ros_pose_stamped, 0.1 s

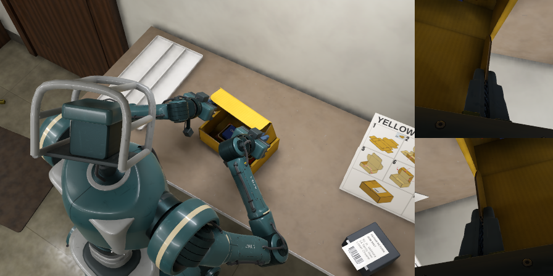R 509 -105 170, 78 0 -62, 1 100 1, 2. L 507 114 169, 78 3 -63, -5 100 -2, 2. Base. Camera -147 -510 1366, 38 38 -84, 67 -74 -4
right_pose: {position: {x: 0.5093, y: -0.1045, z: 0.1700}, orientation: {x: 0.005, y: 0.900, z: 0.002, w: 0.435}}
right_gripper: {position: 0.0023}
left_pose: {position: {x: 0.5074, y: 0.1137, z: 0.1690}, orientation: {x: -0.026, y: 0.901, z: 0.003, w: 0.433}}
left_gripper: {position: 0.0023}
base: {forward: 0.0000, left: 0.0000, turn_left: 0.000}

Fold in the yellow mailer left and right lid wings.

right_pose: {position: {x: 0.4949, y: -0.1058, z: 0.1544}, orientation: {x: 0.024, y: 0.862, z: 0.002, w: 0.506}}
right_gripper: {position: 0.0000}
left_pose: {position: {x: 0.4938, y: 0.1161, z: 0.1516}, orientation: {x: -0.045, y: 0.865, z: 0.010, w: 0.499}}
left_gripper: {position: 0.0000}
base: {forward: 0.0001, left: 0.0002, turn_left: 0.000}
